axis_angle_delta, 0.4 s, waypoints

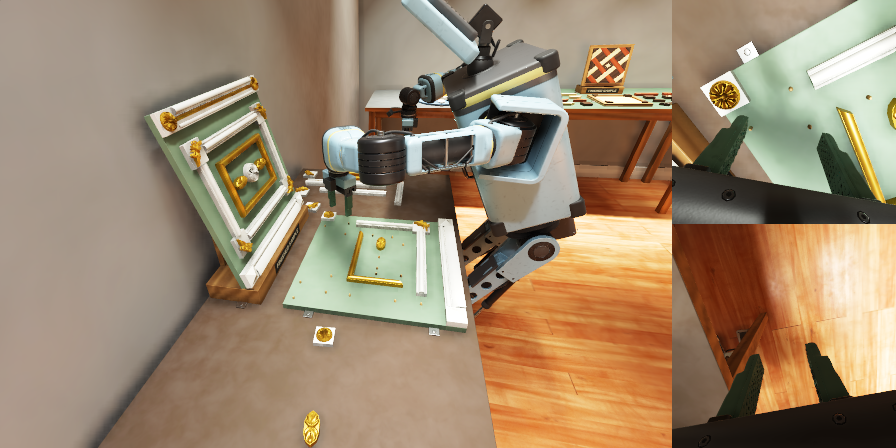R 299 -452 98, 0 0 -100, 3 -100 0, 44. L 487 176 94, 0 0 -100, -76 64 0, 72. Base. Camera 285 1068 623, 20 -82 -54, -98 -21 -5

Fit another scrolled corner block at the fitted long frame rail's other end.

right position: 0.0 0.0 0.0
left position: 11.1 -11.6 -1.3; rotation: 0.00 -0.01 1.00 28.2
base: 0.0 0.0 0.0
